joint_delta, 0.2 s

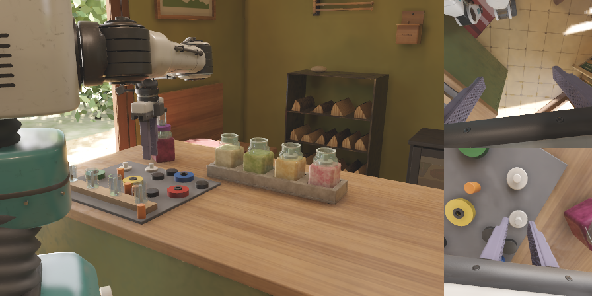R joints 82 42 -90 58 -92 82 -38, 583 -375 65, 0 0 -100, 81 -59 0, 36. L joints -28 134 53 127 129 -79 63, 316 197 289, 0 0 -100, 0 100 0, 128. Torso joints 384. Base. Camera -701 -144 439, 91 -33 -27, -34 -94 0

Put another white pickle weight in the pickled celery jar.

R499501500501500498500500 B500500500
